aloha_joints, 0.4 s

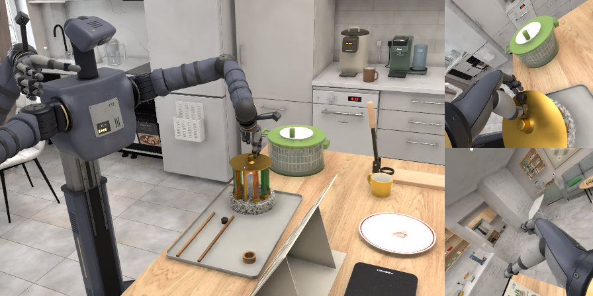R joints 86 64 -28 119 39 -95 124, 518 -381 647, 95 29 -13, 30 -95 5, 96, tips 15 -12 123, 21 106 124, 4 106 125, -13 107 122, -28 104 102. L joints 106 41 -117 90 91 -109 161, 517 336 190, 0 0 -100, 47 -88 0, 33, tips 15 -22 125, 24 -70 125, 6 -71 125, -10 -40 66, -22 -39 59. Torso joints 792. Camera 1409 -892 866, -60 70 -40, 77 63 -6
[1.853, 0.721, -2.044, 1.565, 1.585, -1.907, 2.814, 0.35, 0.015, -0.022, 0.125, 0.024, -0.070, 0.125, 0.006, -0.071, 0.125, -0.010, -0.040, 0.066, -0.022, -0.039, 0.059, 1.504, 1.113, -0.484, 2.080, 0.672, -1.652, 2.161, 1.00, 0.015, -0.012, 0.123, 0.021, 0.106, 0.124, 0.004, 0.106, 0.125, -0.013, 0.107, 0.122, -0.028, 0.104, 0.102, 0.792]

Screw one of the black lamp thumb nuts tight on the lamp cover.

[1.852, 0.721, -2.044, 1.565, 1.584, -1.907, 2.808, 0.25, 0.015, -0.028, 0.125, 0.024, -0.066, 0.125, 0.006, -0.066, 0.125, -0.010, -0.040, 0.065, -0.021, -0.039, 0.059, 1.505, 1.111, -0.485, 2.080, 0.671, -1.653, 2.161, 1.00, 0.015, -0.012, 0.123, 0.021, 0.106, 0.124, 0.004, 0.106, 0.125, -0.013, 0.107, 0.122, -0.028, 0.104, 0.102, 0.792]
